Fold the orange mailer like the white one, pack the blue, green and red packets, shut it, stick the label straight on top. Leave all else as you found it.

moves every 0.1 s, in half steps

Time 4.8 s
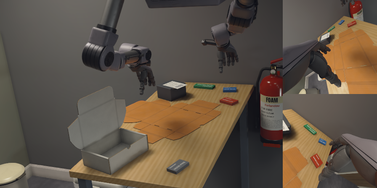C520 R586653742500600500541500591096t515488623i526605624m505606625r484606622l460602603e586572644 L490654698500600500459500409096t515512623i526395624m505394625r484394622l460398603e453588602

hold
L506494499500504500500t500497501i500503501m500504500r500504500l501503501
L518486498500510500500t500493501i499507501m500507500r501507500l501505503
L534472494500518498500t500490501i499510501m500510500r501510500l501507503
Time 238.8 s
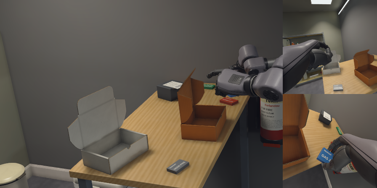C520 R590672705500600500468500595041t515517625i523573625m505574625r487573622l467573609e678620664 L554616562480567571575557467000t532422594i527389621m505460564r489463559l473464554e656607491

hold
hold
hold
R487502491500496500500
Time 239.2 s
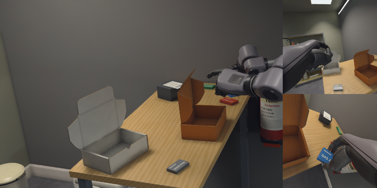C520 R590672705500600500468500595041t515517625i523573625m505574625r487573622l467573609e678620664 L554616562480567571575557467000t532422594i527389621m505460564r489463559l473464554e656607491

R472506481500492500500
R450510463500484498500
R434512449500478498500
R425510439500474498500
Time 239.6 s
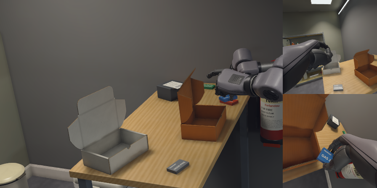C520 R578674696501600500456500590041t515517625i523573625m505574625r487573622l467573609e670623656 L554616562480567571575557467000t532422594i527389621m505460564r489463559l473464554e656607491

R423508438500470498500
R423508440500470500500
R424512444498472502500
R424524448498474502500
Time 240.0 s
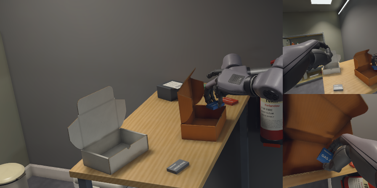C520 R561677683501600500437501578041t515517625i523573625m505574625r487573622l467573609e657625645 L554616562480567571575557467000t532422594i527389621m505460564r489463559l473464554e656607491

R431538459500478504500
R455562477500486504500
R481582494
R494578505498500500500
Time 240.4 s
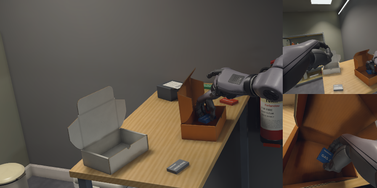C520 R553691679500600500431500572041t515517625i523573625m505574625r487573622l467573609e648624644 L554616562480567571575557467000t532422594i527389621m505460564r489463559l473464554e656607491

R496556504
R498538502
R502526502
R502512502
